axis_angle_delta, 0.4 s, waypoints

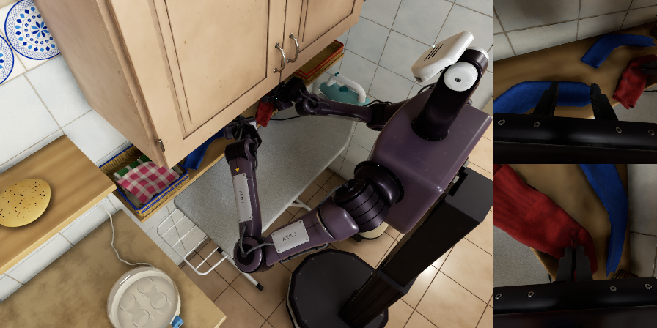R 632 -132 1162, 62 -20 -76, 72 -23 65, 3. L 618 94 1229, 75 -43 -50, -50 -87 0, 44. Base. Camera -4 674 2140, 41 -42 -81, -73 -68 -2

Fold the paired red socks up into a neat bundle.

right position: -0.1 0.1 0.0; rotation: 0.21 0.98 0.03 0.3; gripper: 1.4
left position: 0.0 0.0 0.0
base: 0.0 0.0 0.0
